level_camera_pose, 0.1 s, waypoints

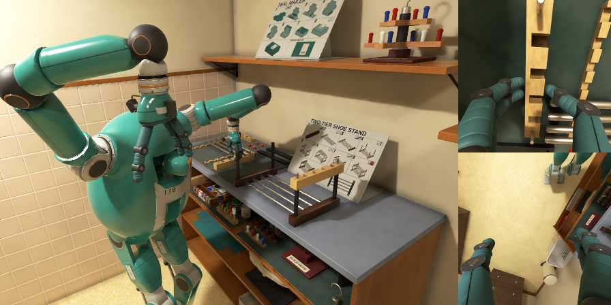R -150 233 571, 0 100 0, 49 0 87, 126, tips 0 -75 146, 12 74 147, -12 74 147. L 5 589 1480, 0 100 -1, -53 0 85, 35, tips 0 26 145, 12 -25 147, -12 -25 146. Base. Camera 1485, -1 36 93, 100 4 0
R463558393500600500549500587126t500500500i500500500m500500500 L501647620500600499447500585035t500500500i500500500m500500500 B500500500

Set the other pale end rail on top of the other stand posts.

R462558393500600500550500586126 L501650620500600500447500585014t500497500i500505500m500507500
